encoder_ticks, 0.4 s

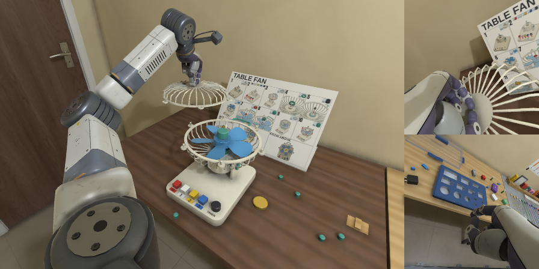R joints 117 110 -64 128 103 -102 19, 279 -451 283, 0 -1 -100, 100 0 0, 0, tips 33 78 94, 29 110 121, 5 41 64, -10 38 59, -22 37 54. L joints 88 89 -54 83 63 -92 30, 441 684 273, 1 1 -100, -71 -71 -1, 0, tips 17 -35 107, 19 -52 109, 6 -45 63, -10 -42 56, -22 -42 51. Torso joints 540. Base. Head 59 33. Camera 96 76 512, 44 72 -54, 85 -52 0
3383,3305,1324,3500,3221,892,2266,0,33,78,94,29,110,121,5,41,64,-10,38,59,-22,37,54,3049,3060,1433,2990,2770,1001,2392,0,17,-35,107,19,-52,109,6,-45,63,-10,-42,56,-22,-42,51,540,0,0,2048,2714,2422

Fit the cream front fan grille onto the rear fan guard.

3383,3306,1322,3500,3221,893,2265,0,33,78,94,29,110,121,5,41,64,-10,38,59,-22,37,54,3147,2987,1489,3084,2774,812,2420,0,20,-54,95,23,-34,93,6,-45,63,-11,-42,56,-21,-41,52,541,0,0,2048,2713,2422
